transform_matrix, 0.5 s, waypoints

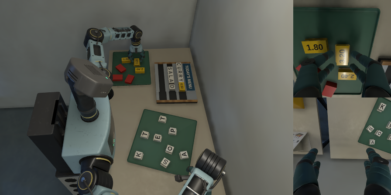R 427 -261 302, 0 0 -100, 0 100 0, 112, tips 19 -66 131, 19 66 131, -19 66 131, -19 -66 131. L 254 687 47, 0 0 -100, 100 -3 0, 39, tips 19 28 131, 19 -28 131, -19 -28 131, -19 28 131. Base. Camera 225 -491 1162, 5 60 -80, 100 -8 0
right matrix: -1.000 0.000 -0.002 0.427 0.000 1.000 -0.002 -0.261 0.002 -0.002 -1.000 0.302; gripper: 0.112; thumb: 0.019 -0.066 0.131; index: 0.019 0.066 0.131; middle: -0.019 0.066 0.131; ring: -0.019 -0.066 0.131
left matrix: 0.027 1.000 0.002 0.254 1.000 -0.027 -0.002 0.687 -0.002 0.002 -1.000 0.047; gripper: 0.039; thumb: 0.019 0.028 0.131; index: 0.019 -0.028 0.131; middle: -0.019 -0.028 0.131; ring: -0.019 0.028 0.131
base: 0.000 0.000 0.000

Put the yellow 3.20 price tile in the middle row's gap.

right matrix: -1.000 0.000 -0.001 0.427 0.000 1.000 -0.001 -0.261 0.001 -0.001 -1.000 0.302
left matrix: 0.027 1.000 0.003 0.253 1.000 -0.027 -0.001 0.687 -0.001 0.003 -1.000 0.025; gripper: 0.040; ring: -0.019 0.027 0.131
